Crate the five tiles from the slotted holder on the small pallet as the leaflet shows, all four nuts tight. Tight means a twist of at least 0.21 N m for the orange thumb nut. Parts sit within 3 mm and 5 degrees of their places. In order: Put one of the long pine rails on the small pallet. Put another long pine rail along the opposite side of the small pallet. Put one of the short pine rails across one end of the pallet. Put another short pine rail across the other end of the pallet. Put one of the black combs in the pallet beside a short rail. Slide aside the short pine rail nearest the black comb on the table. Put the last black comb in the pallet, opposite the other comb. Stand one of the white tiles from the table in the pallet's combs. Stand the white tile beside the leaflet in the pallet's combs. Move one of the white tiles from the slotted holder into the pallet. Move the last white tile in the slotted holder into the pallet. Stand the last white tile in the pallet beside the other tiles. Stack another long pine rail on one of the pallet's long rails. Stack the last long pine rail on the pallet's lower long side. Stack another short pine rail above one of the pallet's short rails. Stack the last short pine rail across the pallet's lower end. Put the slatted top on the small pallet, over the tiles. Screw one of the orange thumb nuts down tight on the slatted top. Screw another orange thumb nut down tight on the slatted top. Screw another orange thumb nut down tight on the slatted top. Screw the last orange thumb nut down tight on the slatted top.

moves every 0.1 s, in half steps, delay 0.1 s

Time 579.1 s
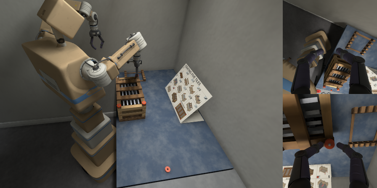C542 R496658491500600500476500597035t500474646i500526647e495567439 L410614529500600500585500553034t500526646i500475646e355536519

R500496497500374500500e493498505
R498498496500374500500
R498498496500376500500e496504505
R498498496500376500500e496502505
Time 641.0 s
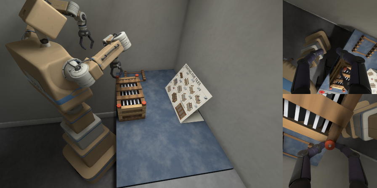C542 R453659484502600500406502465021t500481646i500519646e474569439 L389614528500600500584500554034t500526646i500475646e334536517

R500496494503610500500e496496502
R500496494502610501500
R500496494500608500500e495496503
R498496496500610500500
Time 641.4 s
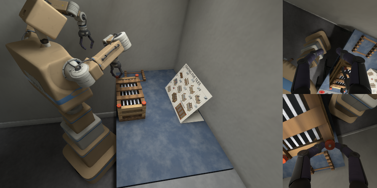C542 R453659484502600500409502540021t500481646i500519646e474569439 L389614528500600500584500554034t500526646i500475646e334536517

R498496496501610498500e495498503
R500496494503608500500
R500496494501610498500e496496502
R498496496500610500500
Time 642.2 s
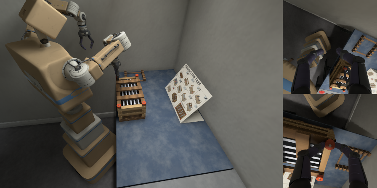C542 R453659484502600500463501593021t500481646i500519646e474568439 L389614527500600500584500554034t500526646i500475646e334536517

hold
R498496496500502500500
R498496496500514500500
R498498496500528500500
R500496497501538498500e496498502
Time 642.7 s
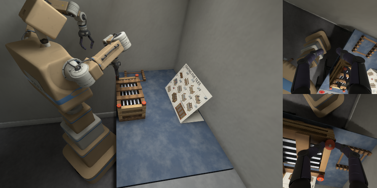C542 R453659484502600499470501595021t500481646i500519646e474569439 L389614528500600500584500554034t500526646i500475646e334536517

R500496497501540498500
R498496496501540498500
R500498497502538501500
R500498497500524500500
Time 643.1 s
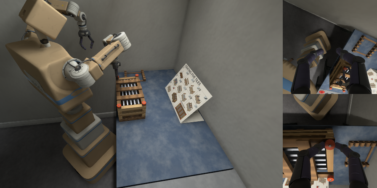C542 R453659484502600500496500600022t500480646i500519646e474569439 L389614527500600500584500554034t500526646i500475646e334536517

R500496497500512500500
hold
hold
hold
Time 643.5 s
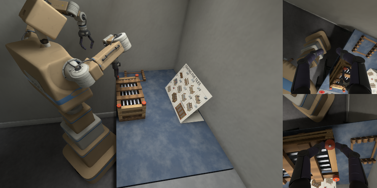C542 R453659484502600500503500600022t500481646i500519646e474570439 L389614528500600500584500554034t500526646i500475646e334536517

hold
hold
R501496496
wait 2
R501496496500514500500
R501496496500528500500
R501496496500536500500e499500502
R500496497501534498500
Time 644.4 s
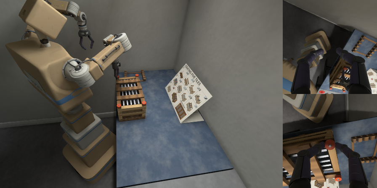C542 R453659484502600499515500599022t500480646i500520647e474570439 L389614528500600500584500554034t500526646i500475646e334536517

R495496496502522501500
R494496498500510500500e496496502
hold
Rt500518492i500474488
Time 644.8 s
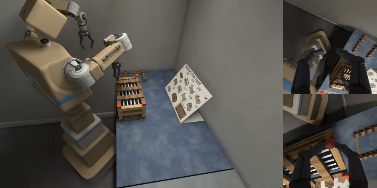C542 R454659484502600499528500596021t500481646i500519646e474569439 L389614527500600500584500554034t500526646i500475646e334536517

Rt500513495i500480492
Rt500505499i500493498
Rt500499500i500501500
Rt500497500i500503500
Rt500497500i500503500
hold
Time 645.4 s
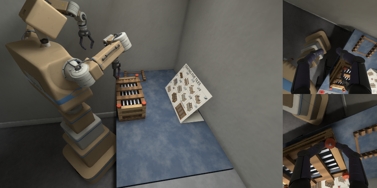C542 R454659484502600499528500596027t500478646i500522647e474569439 L389614527500600500584500554034t500526646i500475646e334536517

hold
hold
R500498497502492501500t500497500i500503500
R500492497502456504500
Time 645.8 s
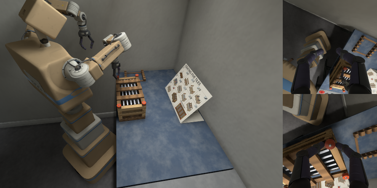C542 R453659484502600499526500596030t500476646i500524647e474569439 L389614527500600500584500554034t500526646i500475646e334536517

R500488497500416506500
R500488497500396503500t500499500
R500494497500390500500t500499500e487476499
R500496497500390500500
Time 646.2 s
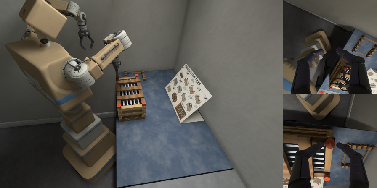C542 R453657484500600500461500592035t500474646i500526647e473565438 L389614527500600500584500554034t500526646i500475646e334536517

R500498497500390500500
R500502497500390500500
R500504497500396500500e482484505
R500504497500432500500
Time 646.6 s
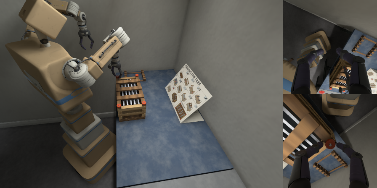C542 R453658484500600500408500540036t500473646i500526647e471561438 L389614527500600500584500554034t500526646i500475646e334536517

R500500497500472500500
hold
R500498497
hold
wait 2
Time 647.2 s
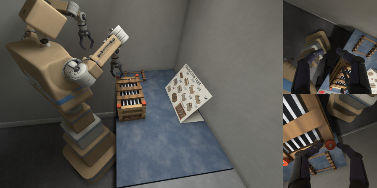C542 R453659484500600499404500528036t500473646i500526647e470561439 L389614527500600500584500554034t500526646i500475646e334536517

Rt500505500i500494500
hold
R497498497t500505500i500494500
Rt500505500i500500499
Rt500507498i500488496
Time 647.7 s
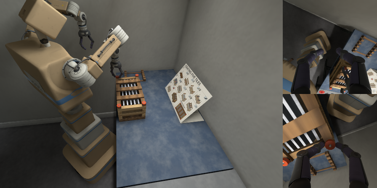C542 R453659484500600499404500528026t500479646i500522647e470561439 L389614527500600500584500554034t500526646i500475646e334536517

Rt500518492i500473488
Rt500526487i500461479
Rt500526487i500461479
R500496497500522500500t500526487i500461479
R500496497500564500500
R500496497500598500500
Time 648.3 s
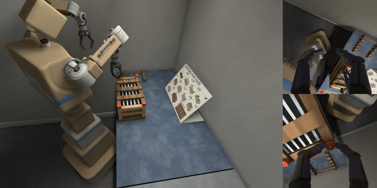C542 R453659484500600499408500539022t500481645i500520646e471562439 L389614527500600500584500554034t500526646i500475646e334536517

R500496497501610498500e509520502
R500496497500614497500
R498498496500468500500
hold
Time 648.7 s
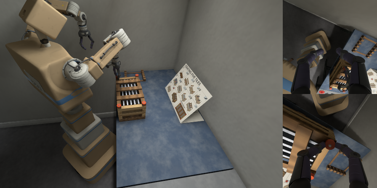C542 R453659484500600499454501589022t500481645i500520646e472565439 L389614527500600500584500554034t500526646i500475646e334536517

Rt500525488i500463480
hold
hold
R500498497500516500500
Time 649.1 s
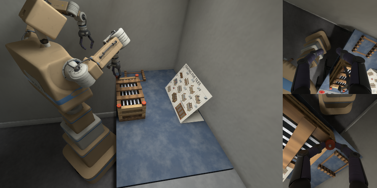C542 R453659484500600500425500566021t500482645i500519646e472564438 L389614527500600500584500554034t500526646i500475646e334536517

R500498497500530500500
R500498497500538500500
R500498497500538500500t500524489i500464481
R500498497500540500500
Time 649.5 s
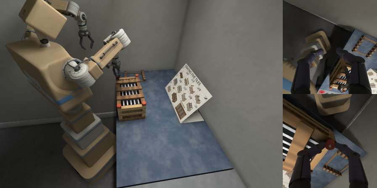C542 R453659484499600500440500580021t500481645i500519646e473566438 L389614527500600500584500554034t500526646i500475646e334536517

R500498497500538500500
R500498497500526500500
hold
hold
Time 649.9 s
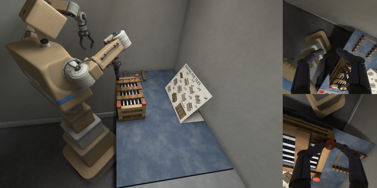C542 R453659484499600500457500590022t500481645i500520646e474567438 L389614527500600500584500554034t500526646i500475646e334536517

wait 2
R500498497t500513495i500480492
Rt500499500i500499500
Rt500498500i500502500
Rt500496500i500504500
hold
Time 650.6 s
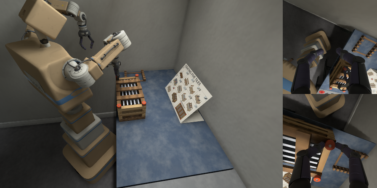C542 R453659484499600500458500591027t500478646i500522647e474567438 L389614527500600500584500554034t500526646i500475646e334536517

hold
Ri500501500
Rt500499500i500501500
hold
Rt500499500
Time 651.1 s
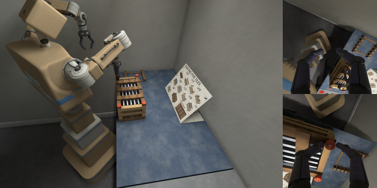C542 R453659484499600500459500591033t500475646i500525646e474567438 L389614527500600500584500554034t500526646i500475646e334536517

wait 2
R500474497t500498500i500502500
R498452496t500494500i500506500
R498434490
R494430479t500494500i500506500e497454479
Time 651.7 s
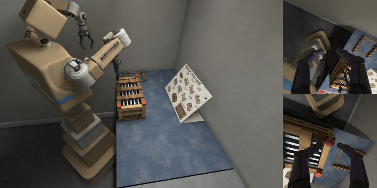C542 R453651484499600500459500591042t500470646i500529647e474562436 L389614527500600500584500554034t500526646i500475646e334536517

R490432451t500495500i500505500
R485442423t500494500i500506500e524452449
R481450409t500494500i500506500e529456443
R481454409
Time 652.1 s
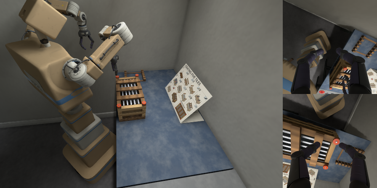C542 R450639471500600501459499591055t500463646i500535647e478552426 L389614527500600500584500554034t500526646i500475646e334536517

R488470438
R494488473
hold
hold
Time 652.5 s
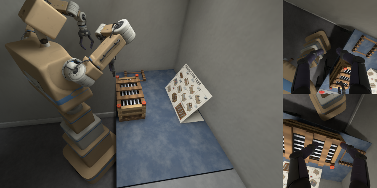C542 R449635463499600500459500591059t500461646i500538647e480549422 L389614527500600500584500554034t500526646i500475646e335536517

hold
hold
hold
hold
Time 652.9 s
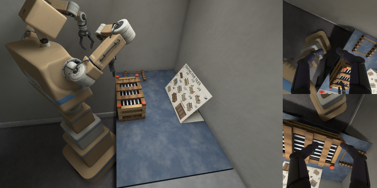C542 R449636463499600500459500591060t500461646i500538647e480549422 L389614527500600500584500554034t500526646i500475646e334536517

hold
R497498497
hold
hold
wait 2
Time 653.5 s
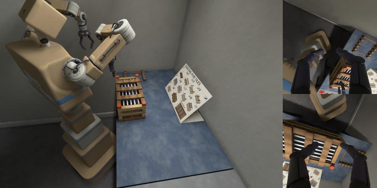C542 R449636463499600500459500591060t500461646i500538647e480549422 L389614527500600500584500554034t500526646i500475646e334536517

hold
hold
hold
hold
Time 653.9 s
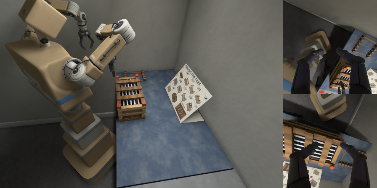C542 R449636463499600500459500591060t500461646i500538647e480549422 L389614527500600500584500554034t500526646i500475646e334536517

hold
hold
hold
hold
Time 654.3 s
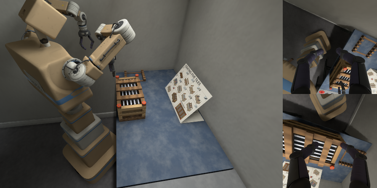C542 R449636463499600500459500591060t500461646i500538647e480549422 L389614527500600500584500554034t500526646i500475646e334536517

done
